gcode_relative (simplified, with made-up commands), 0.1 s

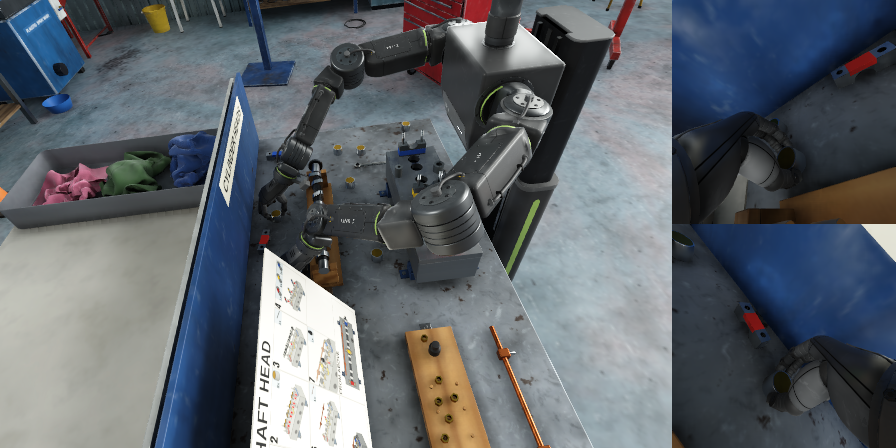R 634 63 22, 0 0 -100, 96 28 0, 24, tips 13 20 104, 20 56 105, 5 57 105, -8 34 48, -18 34 43. L 578 293 23, 0 0 -100, -96 -27 -1, 27, tips 13 -19 105, 20 -58 106, 5 -58 105, -8 -34 56, -18 -33 50. Base. Camera 449 831 773, 1 -68 -73, -99 7 -9

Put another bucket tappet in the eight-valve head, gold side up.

T1 G91 G1 X0.0 Y0.0 Z0.0 A0.0 B0.0 C0.0 S9.1
T2 G91 G1 X0.0 Y0.0 Z0.0 A0.0 B0.0 C0.0 S11.2
T2 M100 (thumb) 0.0 4.2 0.1
T2 M100 (index) 0.0 -2.9 0.1
T2 M100 (middle) 0.0 1.2 0.1
